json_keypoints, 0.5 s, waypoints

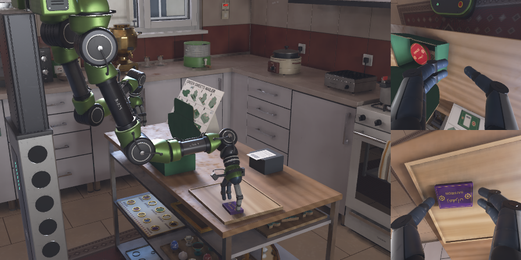R 508 -338 840, 0 -1 -100, 15 99 -1, 82, tips 0 -50 146, 12 50 147, -12 49 147. L 450 408 953, 2 -38 -93, -3 93 -38, 30, tips 0 25 145, 12 -23 146, -12 -23 146. Base. Camera -355 -1589 1631, 47 83 -32, 87 -49 0
{"right": {"points": [508.2, -337.6, 959.9, 499.9, -388.8, 840.2, 515.6, -287.8, 839.6], "thumb": [0.0, -50.0, 145.5], "index": [11.5, 49.5, 146.6], "middle": [-11.5, 49.3, 146.7]}, "left": {"points": [447.7, 453.3, 1063.6, 448.9, 431.1, 943.0, 450.2, 384.7, 962.0], "thumb": [0.0, 24.5, 145.2], "index": [11.5, -22.7, 146.0], "middle": [-11.5, -22.7, 146.4]}, "base": [0.0, 0.0, 0.000]}

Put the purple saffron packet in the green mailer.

{"right": {"points": [508.3, -338.3, 944.9, 500.5, -390.6, 825.2, 515.8, -287.5, 824.5], "thumb": [0.0, -52.8, 145.3], "index": [11.5, 48.6, 146.6], "middle": [-11.5, 50.7, 146.7]}, "left": {"points": [447.6, 455.0, 1063.0, 448.9, 430.9, 942.9, 450.0, 385.0, 962.4], "thumb": [0.0, 24.3, 145.1], "index": [11.5, -22.7, 146.1], "middle": [-11.5, -22.5, 146.4]}, "base": [-0.1, 0.2, 0.000]}
